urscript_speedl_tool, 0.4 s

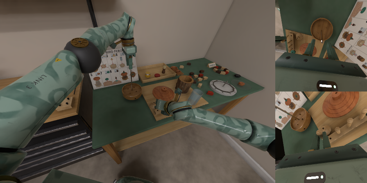R 128 440 351, -20 66 72, 95 30 -1, 12. L -52 282 526, 1 100 0, -36 0 93, 40. Base. Camera 552, 0 70 72, 100 0 0

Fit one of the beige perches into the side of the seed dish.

speedl(in_tool([0.035, -0.131, -0.030, 0.06, -0.32, 1.99]), a=5) # right
rq_move(255) # right
speedl(in_tool([0.000, 0.000, 0.000, 0.00, 0.00, 0.00]), a=5) # left
rq_move(163) # left
set_base([0.000, 0.000, 0.000])
